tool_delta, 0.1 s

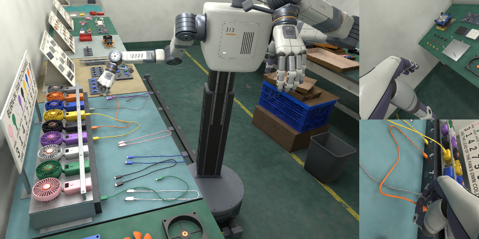R -385 727 1346, -35 94 0, -3 -1 -100, 0, tips 17 38 106, 20 49 107, 7 45 64, -10 42 57, -22 41 52. L 277 293 691, 0 100 0, -4 0 100, 96, tips 15 12 123, 21 -106 124, 4 -106 125, -13 -107 122, -28 -104 102. Base. Camera 791, 3 54 84, 100 -5 0

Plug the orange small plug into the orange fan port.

R490513486495492485500t500504498i501496498m500500501r500500500l501499500 L500500500 B500500500
